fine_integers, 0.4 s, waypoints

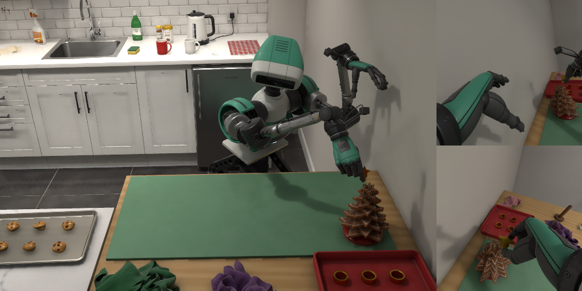R 750 -307 251, 30 30 -91, 71 -71 0, 7, tips 16 30 124, 15 60 125, 7 45 63, -10 43 56, -22 42 51. L 546 4 391, 51 -38 -77, -84 -6 -53, 96, tips 15 12 123, 21 -106 124, 4 -106 125, -12 -107 122, -28 -104 102. Base. Camera 1427 -1484 1093, -66 57 -49, 66 75 -3
74985,-30669,25138,-26951,-11169,-6018,739,1566,3028,12435,1548,6041,12543,669,4493,6302,-1015,4285,5620,-2191,4181,5107,54637,392,39082,-19632,20682,-10162,9600,1517,1202,12308,2109,-10571,12422,403,-10625,12528,-1247,-10689,12155,-2807,-10443,10218,0,0,0

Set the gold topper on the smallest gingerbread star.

75776,-29386,24915,-26934,-11183,-6028,0,1658,3714,12303,1619,5283,12326,667,4498,6361,-1039,4248,5675,-2134,4138,5140,54618,368,39092,-19631,20682,-10162,9600,1511,1199,12309,2107,-10567,12423,400,-10621,12529,-1251,-10688,12155,-2811,-10440,10220,1,3,2
